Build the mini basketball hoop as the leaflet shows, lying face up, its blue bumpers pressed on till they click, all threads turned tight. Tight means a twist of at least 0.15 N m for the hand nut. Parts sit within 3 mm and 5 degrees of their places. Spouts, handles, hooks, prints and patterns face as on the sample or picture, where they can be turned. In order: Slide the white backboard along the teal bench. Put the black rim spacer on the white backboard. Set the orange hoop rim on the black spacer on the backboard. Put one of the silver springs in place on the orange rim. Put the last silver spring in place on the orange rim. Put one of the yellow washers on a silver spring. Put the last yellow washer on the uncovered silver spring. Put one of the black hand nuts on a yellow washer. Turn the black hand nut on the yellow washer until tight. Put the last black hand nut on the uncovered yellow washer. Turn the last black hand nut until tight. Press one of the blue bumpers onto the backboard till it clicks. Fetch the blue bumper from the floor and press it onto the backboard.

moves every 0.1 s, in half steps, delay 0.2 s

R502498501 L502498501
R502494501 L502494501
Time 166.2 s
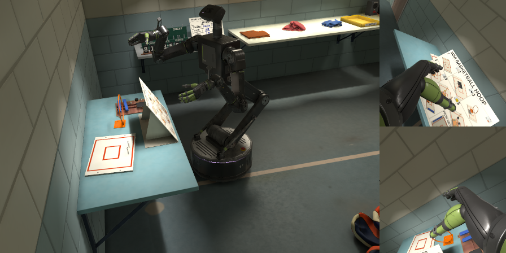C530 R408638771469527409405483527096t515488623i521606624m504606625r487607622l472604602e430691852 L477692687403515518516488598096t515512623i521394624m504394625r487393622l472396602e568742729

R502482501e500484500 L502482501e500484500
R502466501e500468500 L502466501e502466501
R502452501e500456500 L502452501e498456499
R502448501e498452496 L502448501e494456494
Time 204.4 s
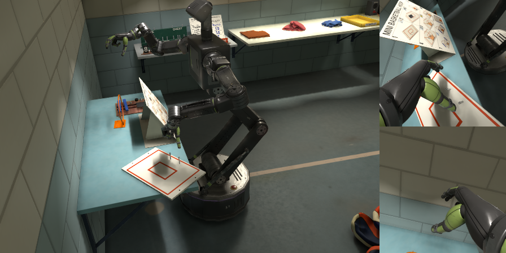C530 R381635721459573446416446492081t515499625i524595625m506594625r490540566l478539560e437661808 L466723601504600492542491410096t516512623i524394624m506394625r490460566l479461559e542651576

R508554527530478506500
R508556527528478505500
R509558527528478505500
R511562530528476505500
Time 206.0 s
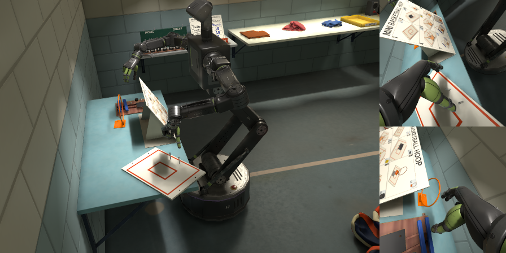C530 R393695748477597489469482407081t515499625i524595625m506594625r490540566l478539560e463655829 L466723601504600492542491410096t516512623i524394624m506394625r490460566l479461559e542651576

R524566527512470493500
R521554524510474492500
R514538516508482494500e495506497
R513534514507484496500
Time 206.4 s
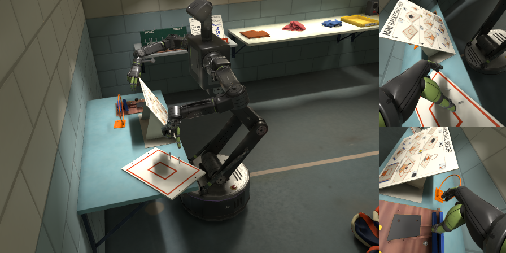C530 R397709753484598493488491401081t515499625i524595625m506594625r490540566l478539560e462658829 L466723601504600492542491410096t516512623i524394624m506394625r490460566l479461559e542651576

R516542519506480493500
R523556522507474489500
R526564525507470489500
R525560525507470489500
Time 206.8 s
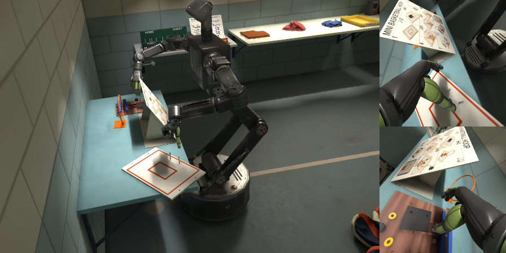C530 R402720758491600497505497400081t515499625i524595625m506594625r490540566l478539560e461662827 L466723601504600492542491410096t516512623i524394624m506394625r490460566l479461559e542651576

R522550520506476491500
R515532514504484493500m500501500
R507514506
hold
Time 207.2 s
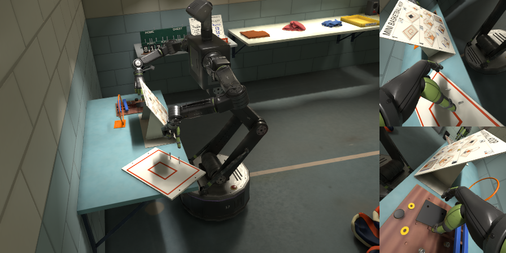C530 R407732763498600500524500403081t515499625i524595625m506594625r490540566l478539560e459667824 L466723601504600492542491410096t516512623i524394624m506394625r490460566l479461559e542651576

R500498500
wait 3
R501496502
hold
hold
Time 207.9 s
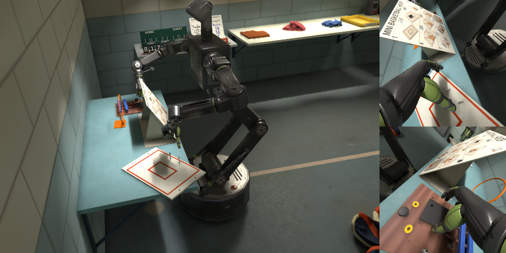C530 R407733763500600500526500403081t515499625i524595625m507595625r490540566l478539560e459667824 L466723601504600492542491410096t516512623i524394624m506394625r490460566l479461559e542651576

hold
R501518498500498500500
R499534496499496502500
R501536498
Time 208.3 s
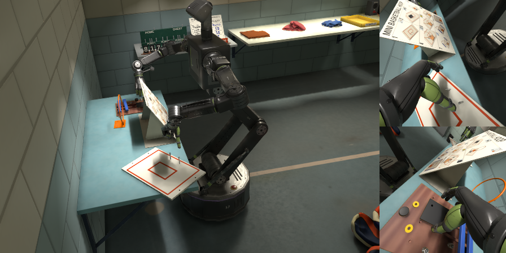C530 R407733763499600500526500403081t515499625i524595625m507595625r490540566l478539560e459667824 L466723601504600492542491410096t516512623i524394624m506394625r490460566l479461559e542651576

R500530500
R500526500
R502522501
R502514501
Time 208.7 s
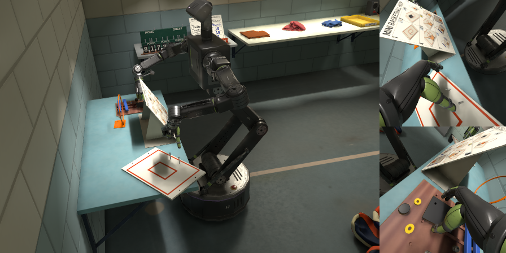C530 R407741763499600500528500404081t515499625i524595625m507595625r490540566l478539560e458671822 L466723601504600492542491410096t516512623i524394624m506394625r490460566l479461559e542651576

hold
hold
Rt500503499i500494500m500495500
hold
Rt500503500i500494500m500495500
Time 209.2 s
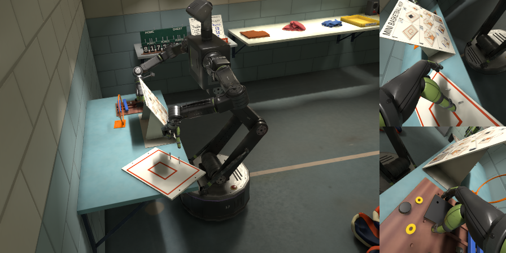C530 R407743763499600500528500404081t515499625i524595625m507595625r490540566l478539560e458672821 L466723601504600492542491410096t516512623i524394624m506394625r490460566l479461559e542651576

Rt500505500i500494500m500495500
Rt500506500i500499500m500495500
Rt500501500i500498500m500499500
Rt500509501i499494501m500496500r500500498l501500498
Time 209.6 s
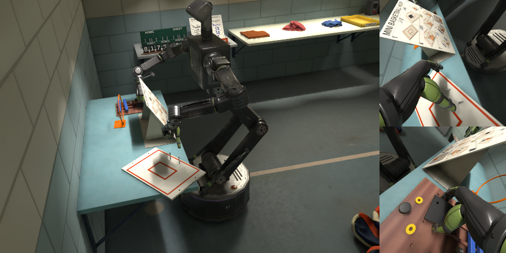C530 R407743762499600500528500404073t515502624i524589625m506590625r490540566l478539560e458672821 L466723601504600492542491410096t516512623i524394624m506394625r490460566l479461559e542651576

Rt501518500i499489500m500492499r500500497l501500497
Rt501525499i499487500m500488498
Rr500500497l501500497
Ri499486499m499488498r500500497
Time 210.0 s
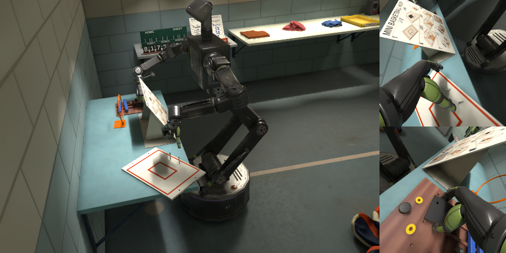C530 R407743762499600500528500404070t515504625i524588625m507589625r490540564l479539558e458672821 L466723601504600492542491410096t516512623i524394624m506394625r490460566l479461559e542651576

Rl501501498
Rr500500497l500500498
Ri499487500m500489499l500500498
hold
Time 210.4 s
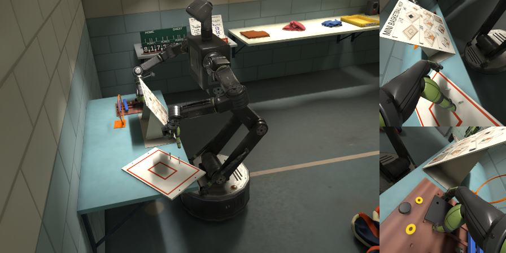C530 R407743762499600500528500404069t515504625i524588625m506589625r490540561l479540555e458672821 L466723601504600492542491410096t516512623i524394624m506394625r490460566l479461559e542651576

R500496500r500501497l500501498
R500480500
R502462501
R502450501500498500500r500501499l500501499
R499446502499496502500
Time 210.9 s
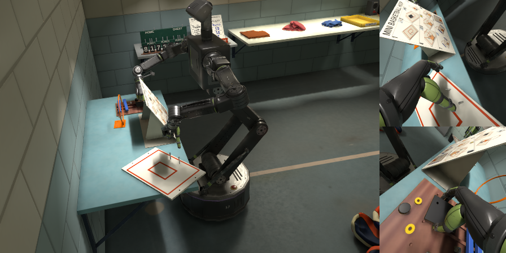C530 R407741763499600500527500404069t515504625i524588625m506589625r490541557l478541552e458672822 L466723601504600492542491410096t516512623i524394624m506394625r490460566l479461559e542651576

R492434508502494507500
R486420515503490513500r500501499l500501499
R480408522504486517500
R477400525506482518500
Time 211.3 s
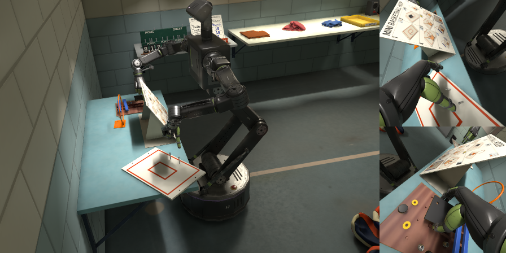C530 R405728764495600501531503405069t515504625i524588625m506589625r490541557l478541552e459667824 L466723601504600492542491410096t516512623i524394624m506394625r490460566l479461559e542651576

R475396526506480518500
R475396526505482520500
R475400526505482520500
R477404525506482518500e490474499
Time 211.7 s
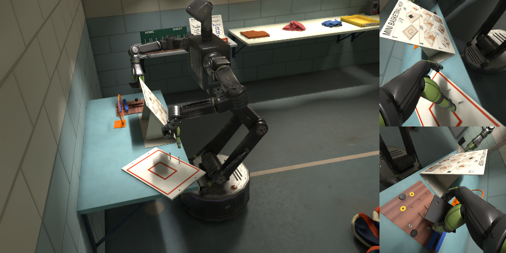C530 R399704770478598503543512411069t515504625i524588625m506589625r490542556l478542551e459657827 L466723601504600492542491410096t516512623i524394624m506394625r490460566l479461559e542651576

R481422518505486514500
R486444513503492511500
R494472507
R499490504499498502500
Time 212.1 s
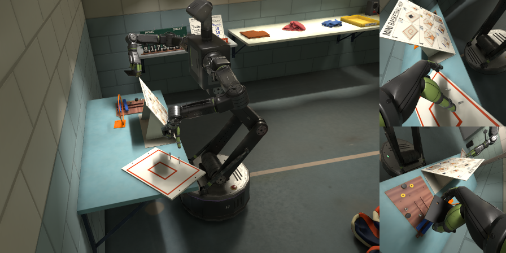C530 R395687774467594504551521416069t515504625i524588625m506589625r490542556l478542551e457653826 L466723601504600492542491410096t516512623i524394624m506394625r490460566l479461559e542651576

hold
hold
hold
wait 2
R502500499
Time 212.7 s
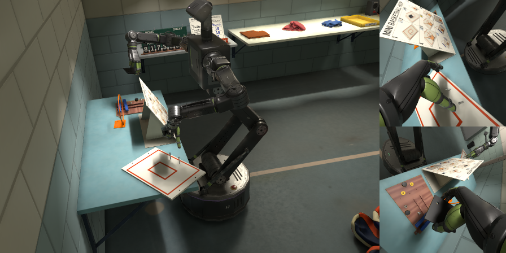C530 R394686775466594503551521417069t515504625i524588625m506589625r490542556l478542551e457653826 L466723601504600492542491410096t516512623i524394624m506394625r490460566l479461559e542651576

hold
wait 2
B500500502
B501502507
B503503515
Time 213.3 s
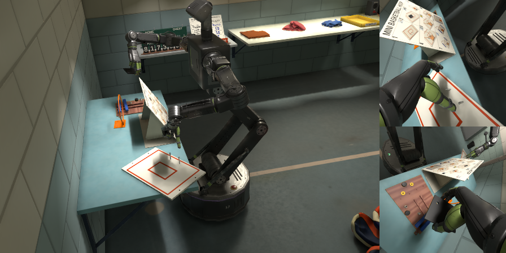C530 R394686775466594503551521417069t515504625i524588625m506589625r490542556l478542551e457653826 L466723601504600492542491410096t516512623i524394624m506394625r490460566l479461559e542651576

B504505523
B506507531
B507509538
B508510545
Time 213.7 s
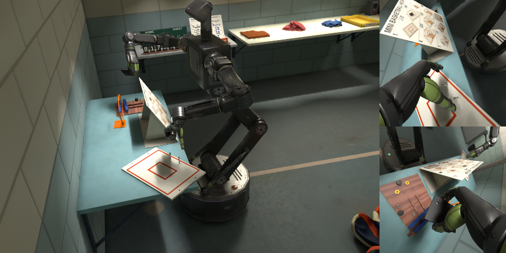C530 R389686764466594501557521420069t515504625i524588625m506589625r490542556l478542551e448653820 L472723595504600492548491413096t516512623i524394624m506394625r490460566l479461559e550651575

B509511552
B510513558
B510514563
B511516568
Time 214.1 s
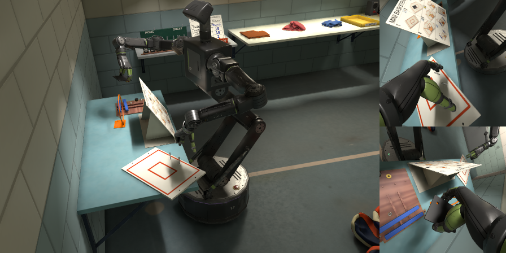C530 R381686741467594496566521428069t515504625i524588625m506589625r490542556l478542551e435653807 L485723585505600493558491419096t516512623i524394624m506394625r490460566l479461559e562651575

B512517573
B513518576
B513518579
B513518581
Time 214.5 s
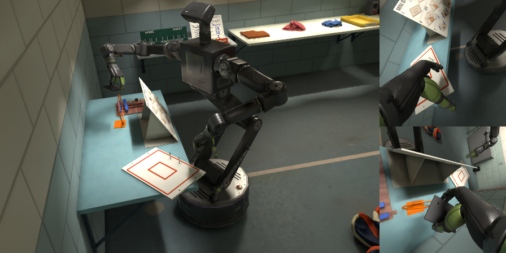C530 R375686703468594489580521444069t515504625i524588625m506588625r490542556l478542551e414653780 L509723572507600494574491433096t516512623i524394624m506394625r490460566l479461559e586651578

B513519583
B514519584
R503496500 B514519583
B514519583
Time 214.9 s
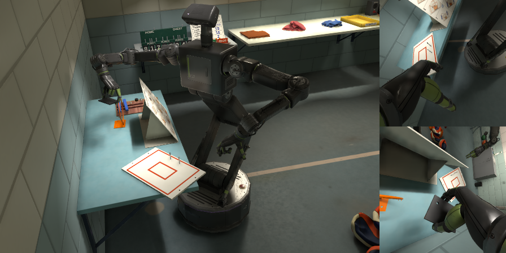C530 R379686653472594481592521468069t515504625i524588625m506588625r490542556l478542551e394653732 L544723563508600496589491456096t516512623i524394624m506394625r490460566l479461559e619651592

B513519581
B513518579
B513517576
B512516571
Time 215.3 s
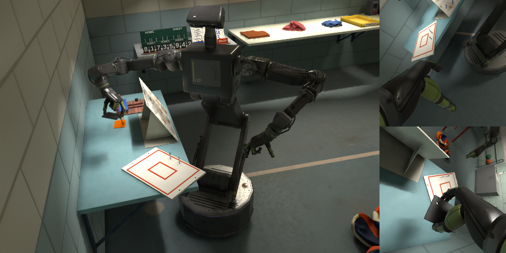C530 R391686615477594476597521489069t515504625i524588625m506588625r490542556l478542551e390653701 L572723563509600498597491477096t516512623i524394624m506394625r490460566l479461559e637651605

B511515567
B510514562
B509513557
B509511550
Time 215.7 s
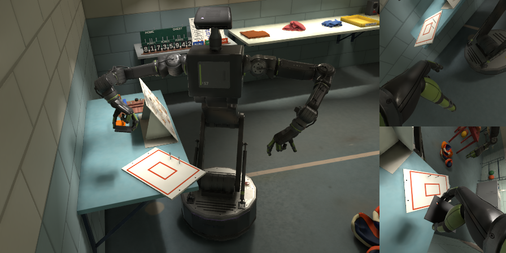C530 R414686578483594471597521512069t515504625i524588625m506588625r490542556l478542551e393653657 L602723570509600500600491500096t516512623i524394624m506394625r490460566l479461559e657651629

B508509543
B506508537
B505507530
B504505522
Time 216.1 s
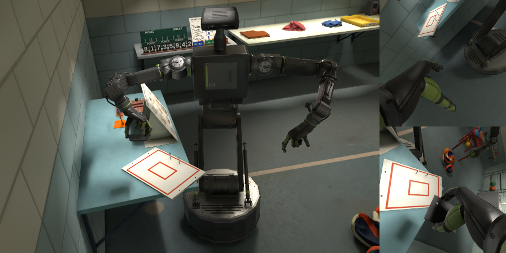C530 R429686561487594469595521523069t515504625i524588625m506588625r490542556l478542551e398653639 L616723576509600501599491512096t516512623i524394624m506394625r490460566l479461559e663651640

B503503513
B501501506
hold
hold
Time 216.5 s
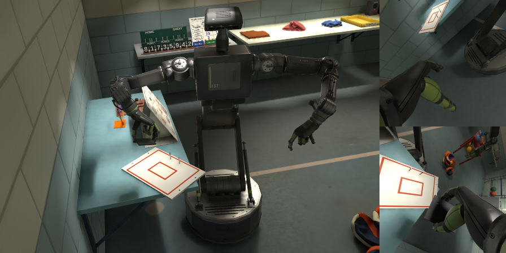C530 R437686554489594468593521529069t515504625i524588625m506588625r490542556l478542551e402653627 L623723580509600502598491518096t516512623i524394624m506394625r490460566l479461559e666651648

hold
hold
hold
E493500
E470501
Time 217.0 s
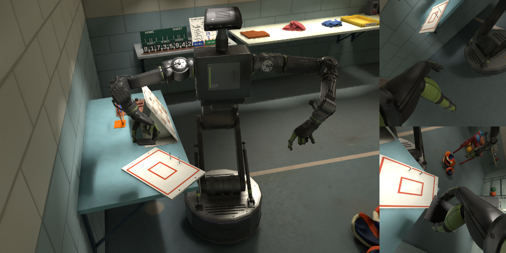C530 R437686554489594468593521529069t515504625i524588625m506588625r490542556l478542551e402653627 L623723580509600502598491518096t516512623i524394624m506394625r490460566l479461559e666651648

E438502
E408503
E393503
E399503
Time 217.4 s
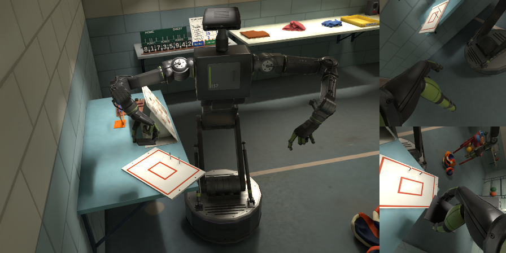C530 R437686554489594468593521529069t515504625i524588625m506588625r490542556l478542551e402653627 L623723580509600502598491518096t516512623i524394624m506394625r490460566l479461559e666651648

E425502
hold
hold
hold
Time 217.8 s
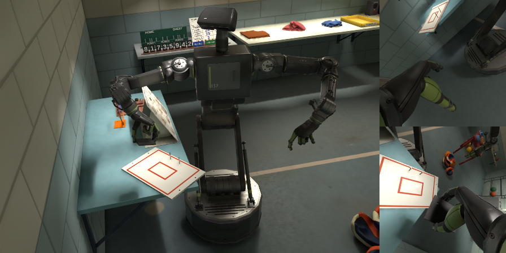C530 R437686554489594468593521529069t515504625i524588625m506588625r490542556l478542551e402653627 L623723580509600502598491518096t516512623i524394624m506394625r490460566l479461559e666651648

hold
hold
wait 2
R507512514503496501500
R516528528504490502500
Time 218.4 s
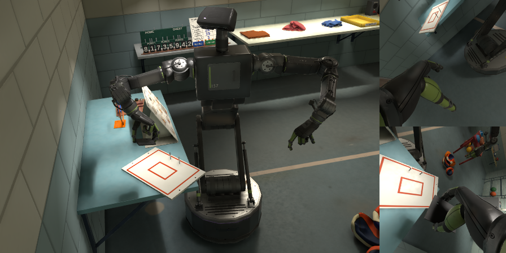C530 R437686554489594468593521529069t515504625i524588625m506588625r490542556l478542551e402653627 L623723580509600502598491518096t516512623i524394624m506394625r490460566l479461559e666651648

R524544544507484503500
R532556555509478503500
R535566563511476502500
R536568565514476500500
